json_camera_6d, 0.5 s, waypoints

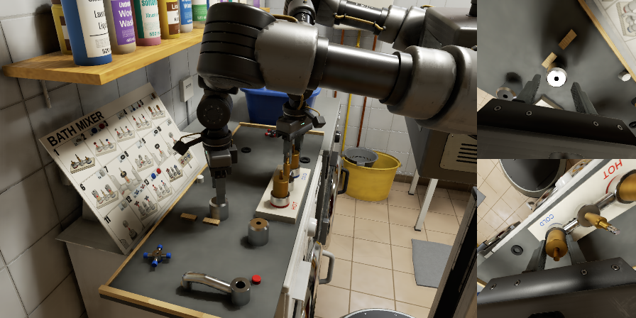R 152 -6 1006, 1 88 47, -67 35 -65, 38. L -48 76 861, 1 88 47, -20 -46 87, 61. Base. Camera 1407, -1 -88 -47
{"right": {"position": [0.152, -0.006, 1.006], "rotation": [0.741, 0.309, -0.596, -0.672, 0.350, -0.653], "gripper": 0.038}, "left": {"position": [-0.048, 0.076, 0.861], "rotation": [-0.979, 0.102, -0.177, -0.204, -0.457, 0.866], "gripper": 0.061}, "base": [0.000, 0.000, 0.000]}

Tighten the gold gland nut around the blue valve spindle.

{"right": {"position": [0.152, -0.005, 1.007], "rotation": [0.005, 0.468, -0.884, -1.000, 0.008, -0.001], "gripper": 0.029}, "left": {"position": [-0.048, 0.076, 0.861], "rotation": [-0.979, 0.102, -0.177, -0.204, -0.457, 0.866], "gripper": 0.061}, "base": [0.000, 0.000, 0.000]}
